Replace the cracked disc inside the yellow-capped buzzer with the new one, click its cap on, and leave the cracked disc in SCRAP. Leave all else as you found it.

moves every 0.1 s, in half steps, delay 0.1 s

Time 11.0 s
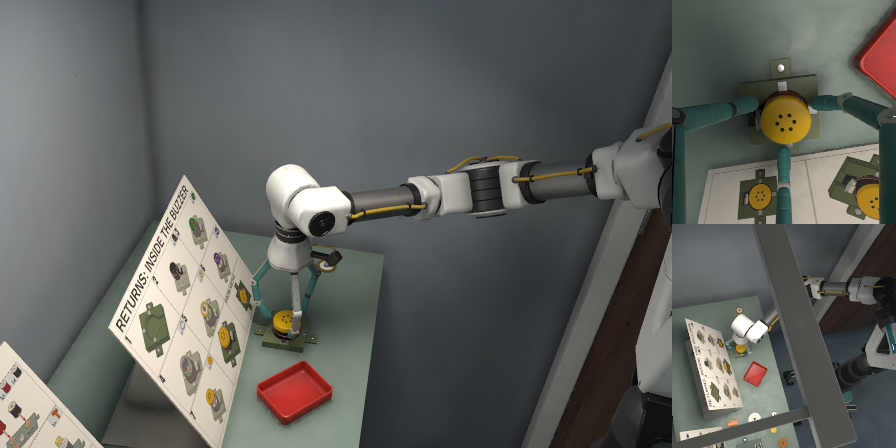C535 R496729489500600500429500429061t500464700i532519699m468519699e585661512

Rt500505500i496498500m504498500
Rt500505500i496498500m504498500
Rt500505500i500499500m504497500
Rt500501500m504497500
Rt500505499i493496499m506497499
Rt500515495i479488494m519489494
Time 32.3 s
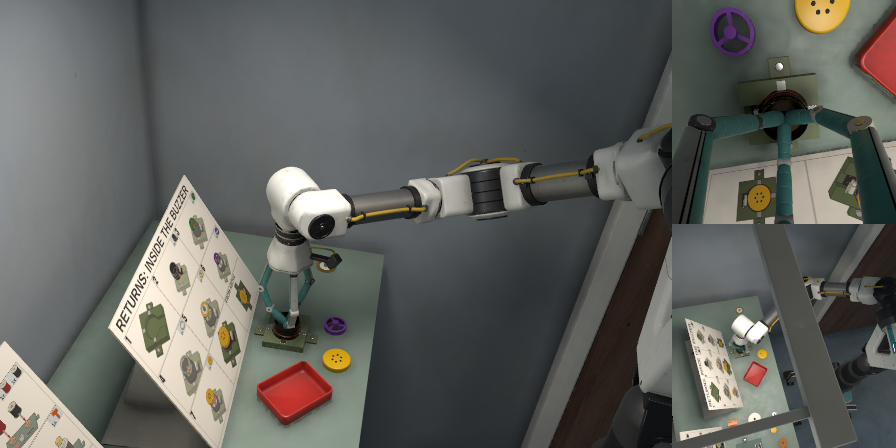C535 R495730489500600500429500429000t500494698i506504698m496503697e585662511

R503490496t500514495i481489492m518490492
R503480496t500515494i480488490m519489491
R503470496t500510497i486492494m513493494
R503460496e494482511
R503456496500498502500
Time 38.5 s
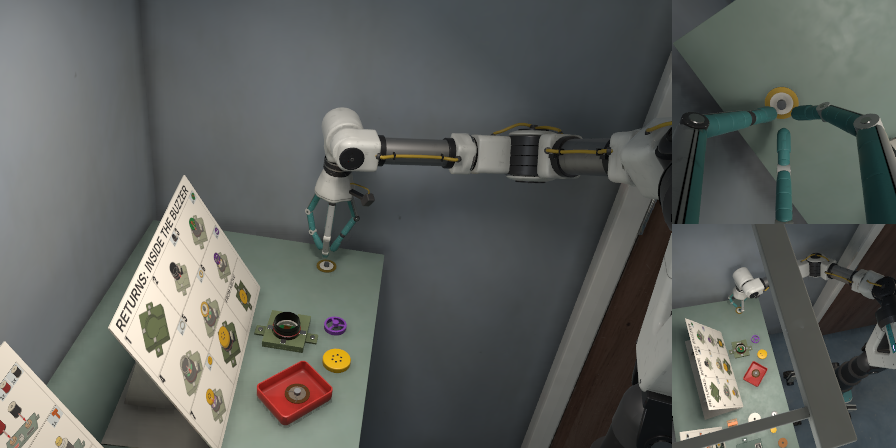C535 R514728546499600500408499461018t500485699i514508700m486508700e607654531

hold
hold
hold
hold
hold
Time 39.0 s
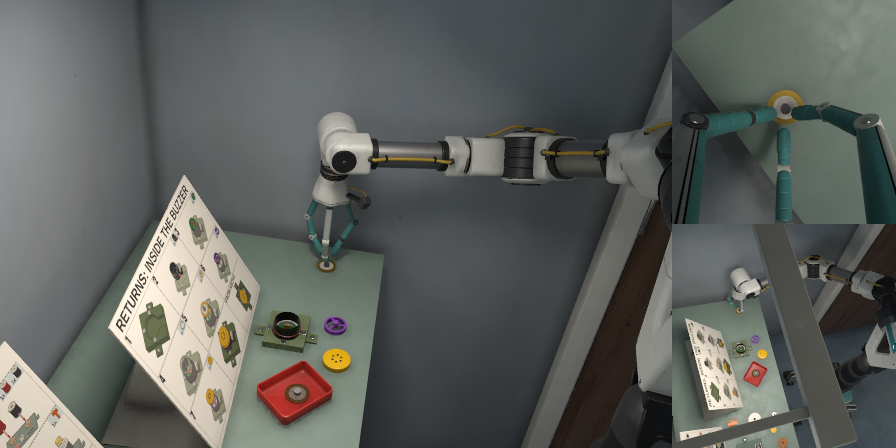C535 R515730546500600500408500462018t500485699i514508700m486508700e606654531

R503504494
R505514493
R505524493
R503528494
R500524498
R500516498
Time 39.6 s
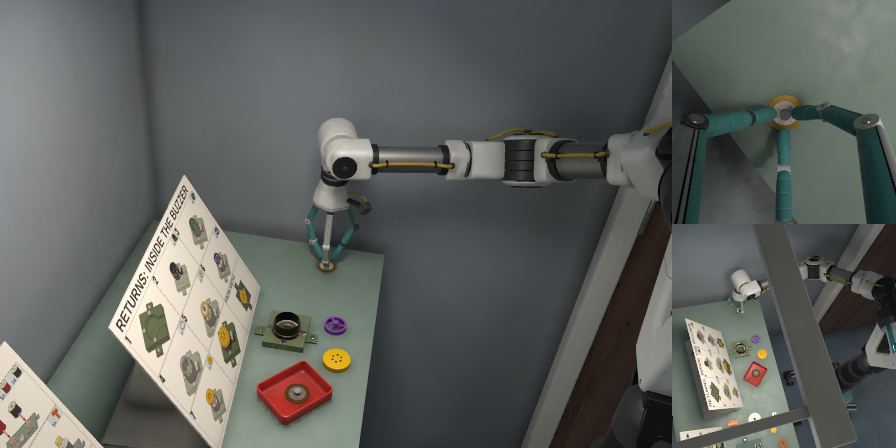C535 R515734545500600500408500462018t500485699i514508700m486508700e606656530

R502508498500500500500
R502502498
hold
hold
Rt500503500i497498500m503499500
Rt500505500i496497500m505498500
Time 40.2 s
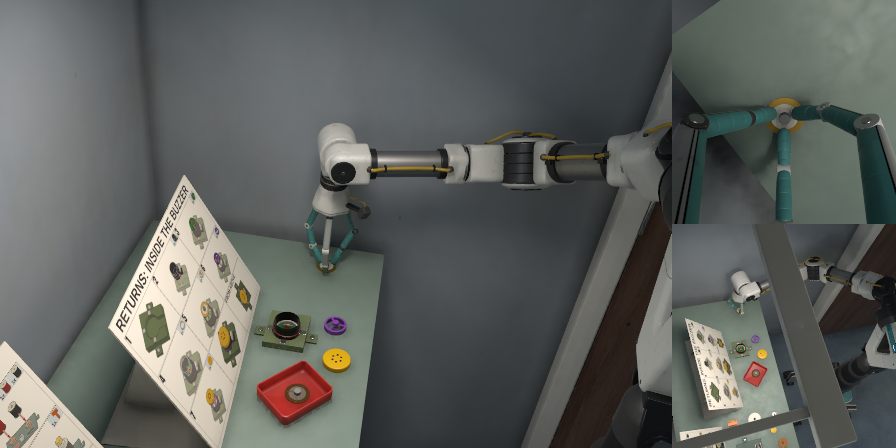C535 R515736545500600500408500461018t500485699i514508700m486508700e606656529

Rt500505500i496497500
Rt500505500i496497500m504497500
Rt500500499i499500500m504497500
Rt500501500i499499500m501499500
Rt500506498i494496497m506497497
Rt500509497i490494496m508495496
Rt500508497
Rm508495497
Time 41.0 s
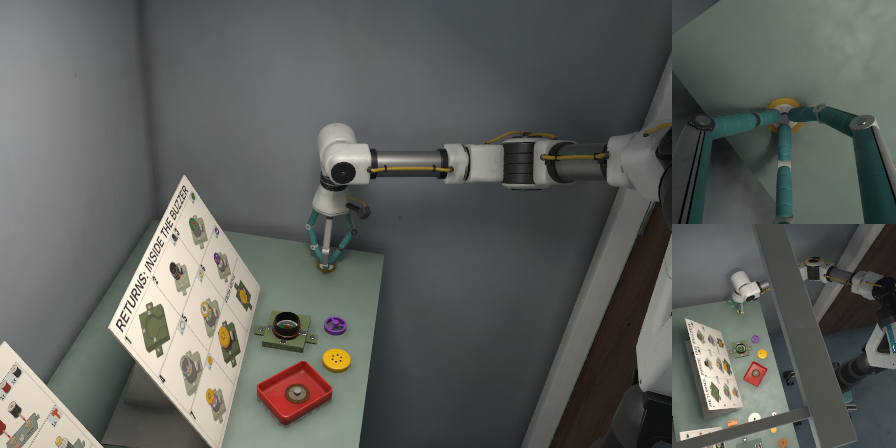C535 R515736545500600500408500461008t500490699i510506699m492505699e606656529

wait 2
R502486498
R501472496
R500452488507498509500
R500438478513496518500
R498434461520492527500
R494440446523490532500
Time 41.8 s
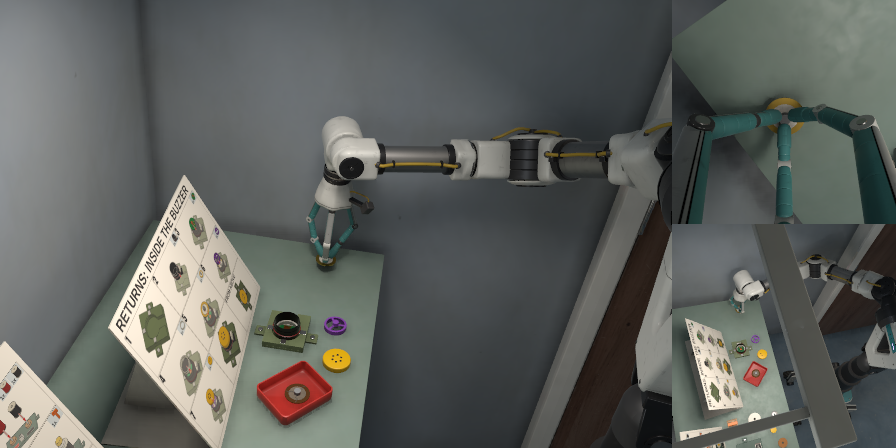C535 R514728543492600506409495460008t500490699i510506699m492505699e612655532

R487448431525488536500e564500518
R483456416523486536500
R478462399521482536500
R472466384517478531500
R463472375511474522500
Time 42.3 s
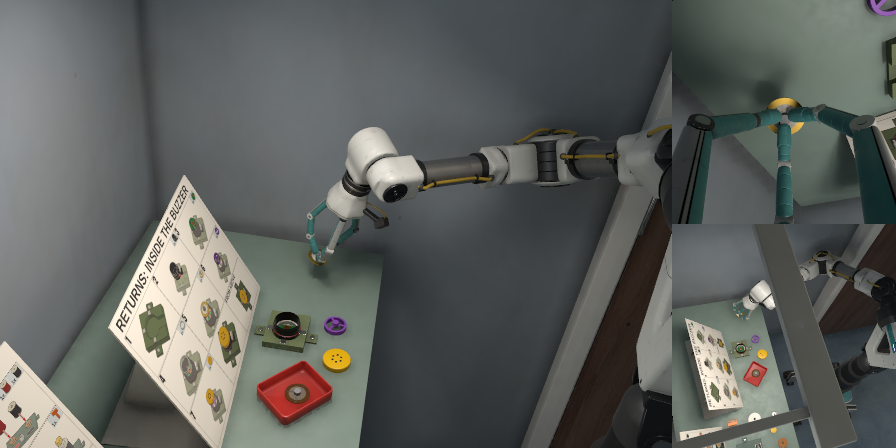C535 R509719528468593519416481449008t500490699i510506699m492505699e621657534

R458480368504474511500
R454486371497474495500
R453492375493474483500
R457498390489478470500
R461502405486480463500
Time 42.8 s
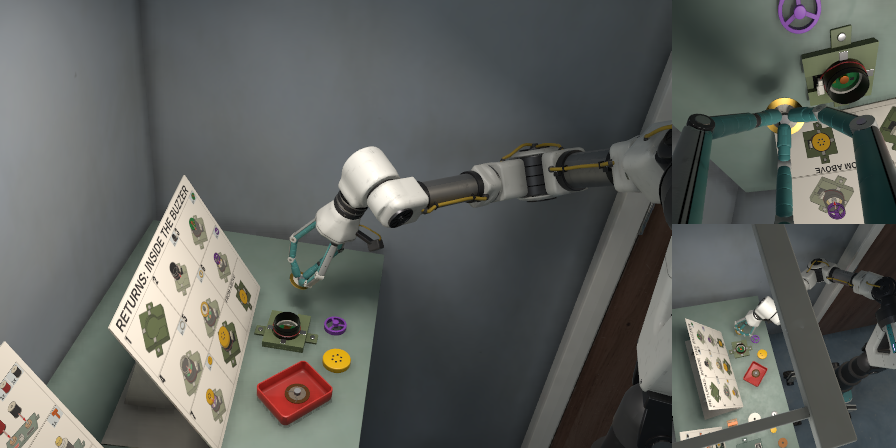C535 R500717504468594512426483435008t500490699i510506699m492505699e608662527

R466506422487484457500
R470510434487486457500
R476516448488490460500
R482520461489492466500
R490524476494496477500t500506498m509496496
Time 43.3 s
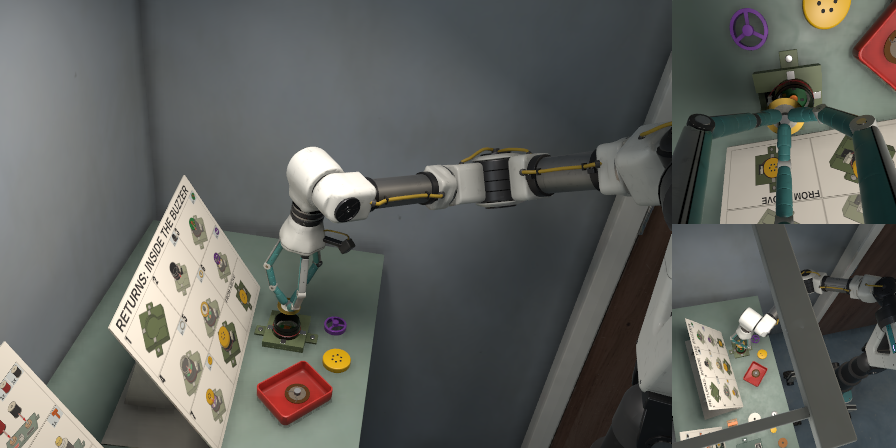C535 R496720491492600502429496430008t500490699i510506699m492505699e591660518

R496526487
R501520496
hold
hold
hold
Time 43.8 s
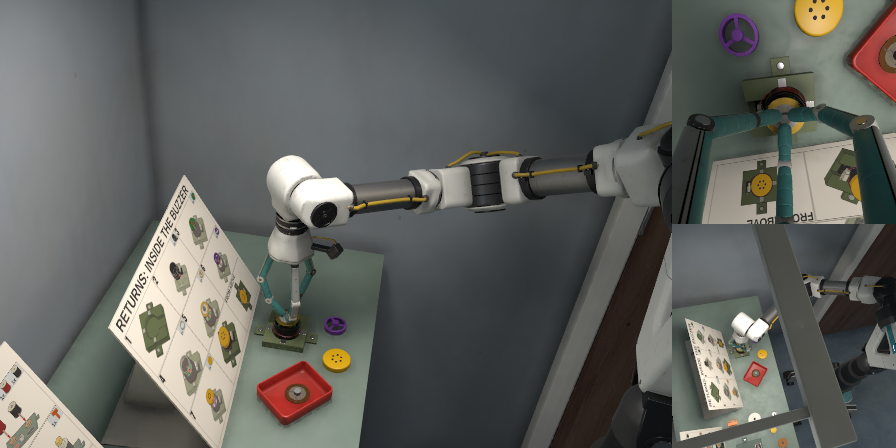C535 R496724489500600500429500429007t500490699i510506699m493505699e585659513

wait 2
R501500496
R501504496m508496497
R501508496
R500508498
R500510498
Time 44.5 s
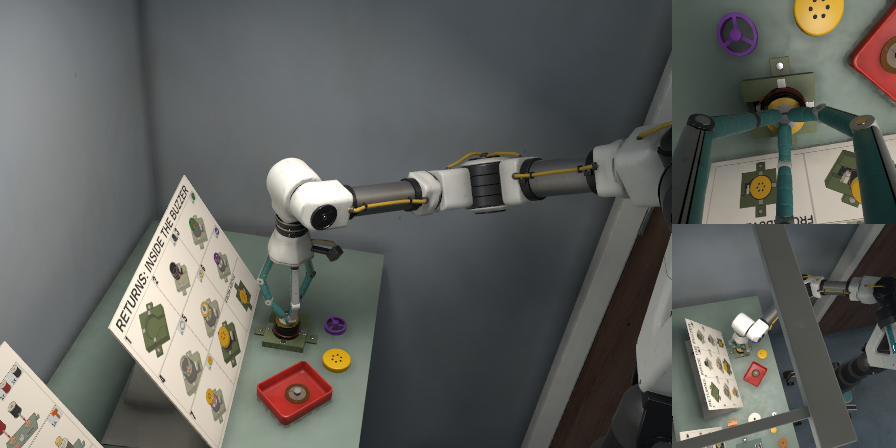C535 R496726489500600500429500429008t500490699i510506699m492505699e585660512

R500510498
R500510498
R502510498
R502510498
R502510498
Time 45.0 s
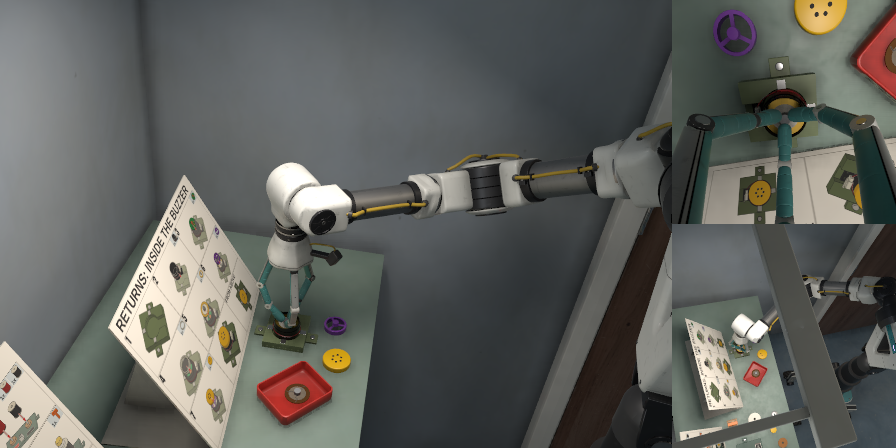C535 R496728489500600500429500429008t500490699i510506699m492505699e585660512

hold
hold
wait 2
R501502496t501510497i485492494m512492495
R501504496t501514495i480489491m517490493
R503506496i479489491
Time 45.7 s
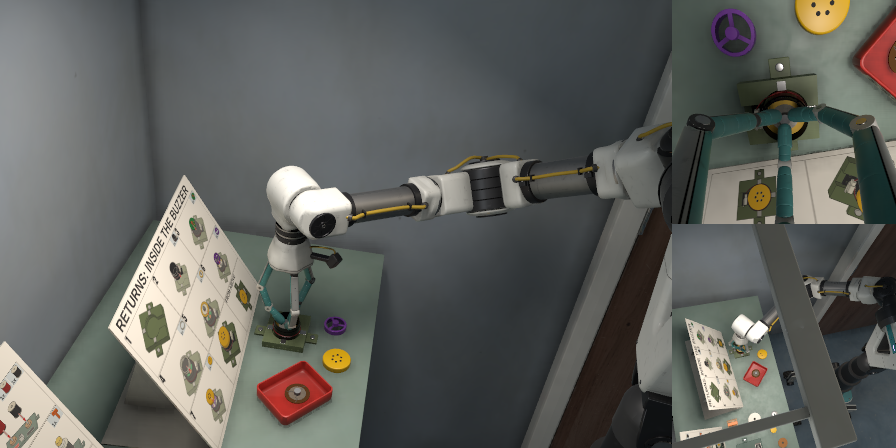C535 R496729489500600500429500429007t500490699i510505699m493505699e585661512

R503506496i480489491
R502506498500500498500t500512495i485491493m515491493
hold
hold
hold
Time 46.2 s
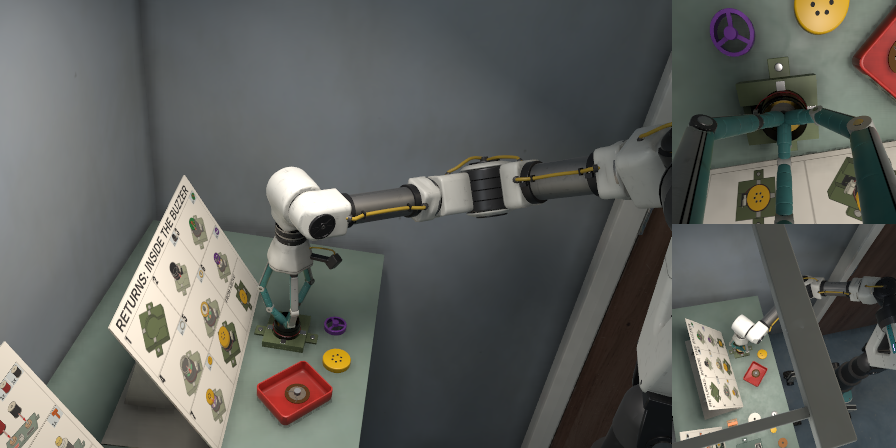C535 R496729489500600500429500429000t500494698i506503698m496503698e585661511

R502502498t500511496
R502498498t500507497i490494496m510494496
R502492498t500499500i499500500m500500499
R502486498t500493502i505503502m493504502
R502474498t500492502i506504502m492504502
R502464498502500502500m494503502
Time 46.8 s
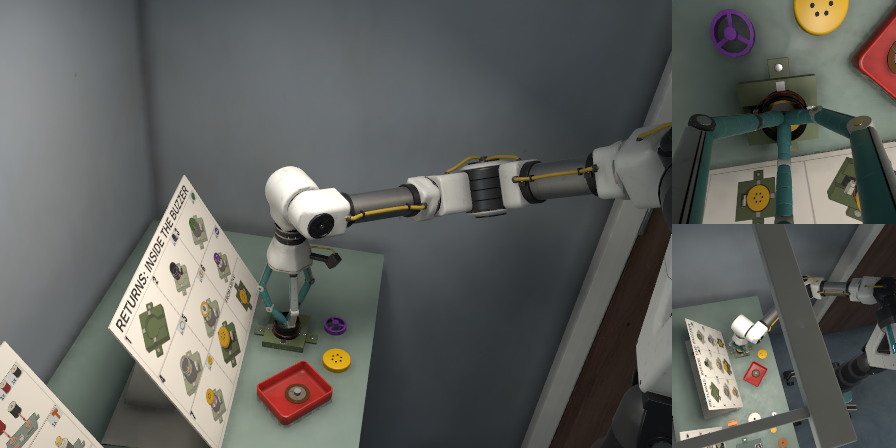C535 R496729489500600500429500429002t500492698i507504698m494504698e585661511

R508464499503500507500t500498500
R516468501504500515500
R534476505506500523500
R553480509507500532500
R582488517510500528500e615510569
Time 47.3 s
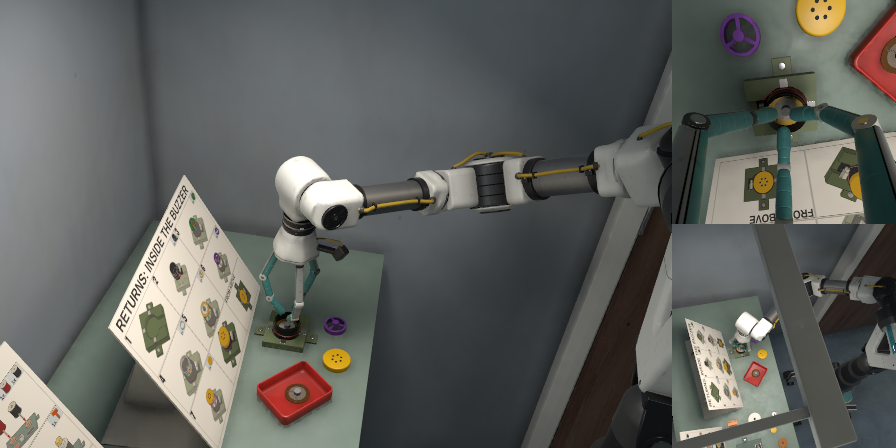C535 R498723490492600503429496429015t500486699i512507700m488507700e593662518

R601494524507500519500
R603504527502500500500
R591516527495500481500
R566528521491500468500
R544536515489500466500
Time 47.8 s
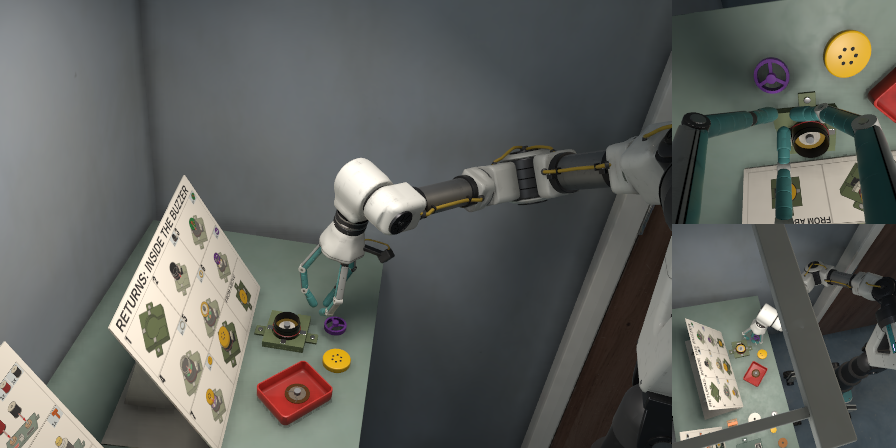C535 R514723495484599505430493429015t500486699i512507700m488507700e608661527

R523534506492500474500
R512528502
hold
R504508499
hold
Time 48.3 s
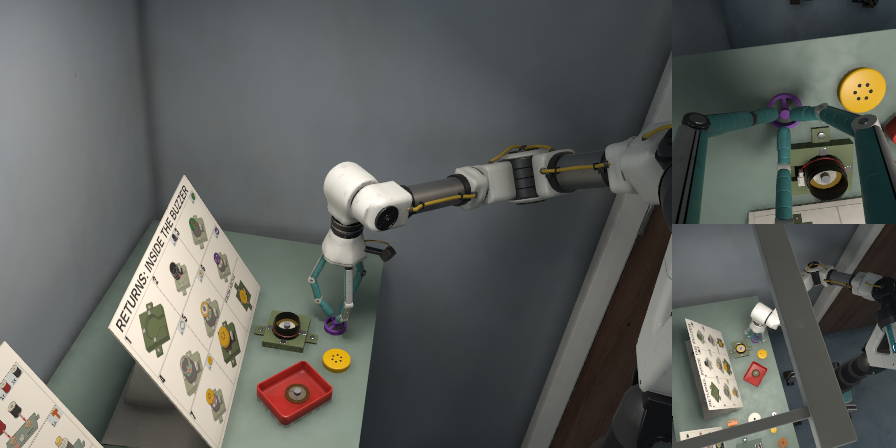C535 R520730497500600500429500429015t500486699i512507700m488507700e607661526

hold
R500498498
hold
Ri501500500m499501500
R498500498
R498504498
R498512498
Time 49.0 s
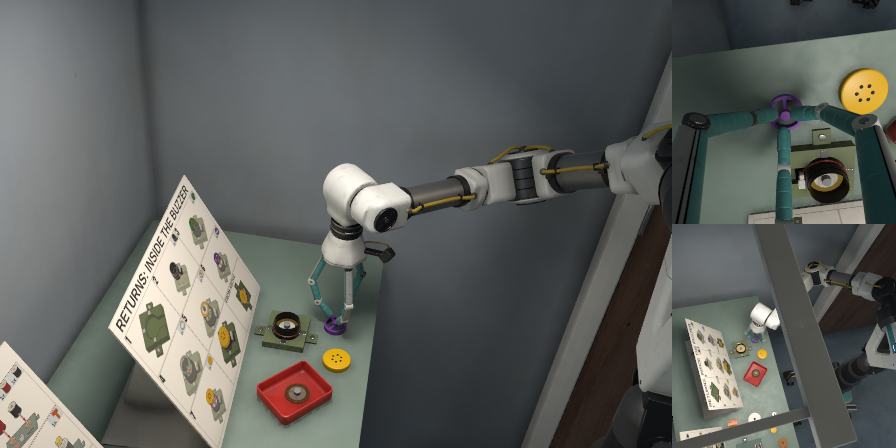C535 R520730497500600500429501429016t500486699i513507700m487507700e607662526

R500520498
R501522496
R501518496
hold
hold
